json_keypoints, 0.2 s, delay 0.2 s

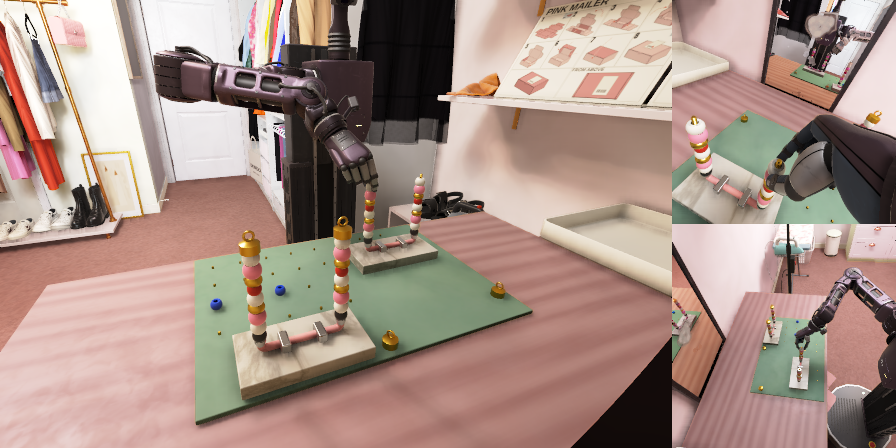R 464 -121 182, 1 42 -91, 100 -1 1, 8, tips 13 24 104, 13 52 106, 6 38 53, -8 36 47, -18 35 43. Base. Camera 992 -435 370, -83 38 -41, 41 91 1
{"arm": {"points": [462.5, -171.6, 290.8, 449.6, -121.1, 181.8, 477.7, -121.5, 182.0], "thumb": [13.0, 24.4, 104.4], "index": [13.4, 52.3, 105.5], "middle": [5.9, 38.0, 53.0], "ring": [-8.2, 35.8, 47.2], "little": [-18.3, 34.7, 42.7]}, "base": [0.0, 0.0, 0.000]}

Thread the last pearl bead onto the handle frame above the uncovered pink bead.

{"arm": {"points": [462.7, -174.2, 289.6, 448.1, -123.8, 180.5, 479.8, -124.2, 180.7], "thumb": [13.4, 21.1, 104.5], "index": [12.5, 55.8, 105.7], "ring": [-8.3, 35.1, 47.9], "little": [-17.8, 34.0, 43.3]}, "base": [-0.1, 0.0, 0.000]}
